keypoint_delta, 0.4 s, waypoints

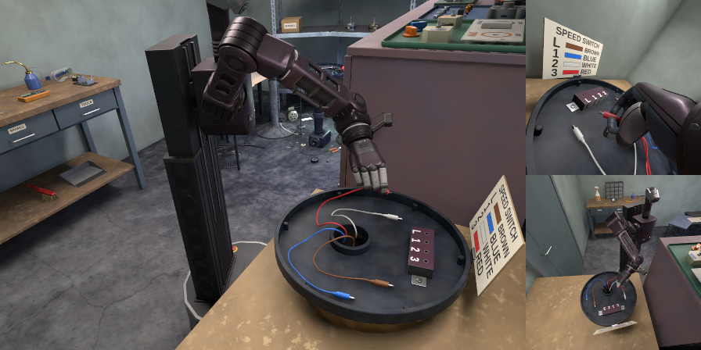R 211 424 615, 21 93 -30, -5 -29 -96, 1, tips 14 29 90, 16 46 91, 5 38 55, -8 36 48, -18 34 44. Base. Camera 575, -4 51 86, 100 7 0

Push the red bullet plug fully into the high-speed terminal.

R539490464442489453457487466t501508497i501493496m500500498r499500499l500501499 B500500500
